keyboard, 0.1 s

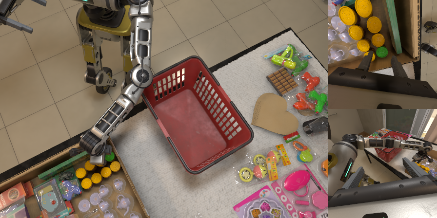R -417 735 590, 87 45 -20, -17 -11 -98, 110. L -243 1118 207, 1 100 1, 3 -1 100, 52. Camera 1241, 0 94 34, 100 0 0

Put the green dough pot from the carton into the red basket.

L> f10
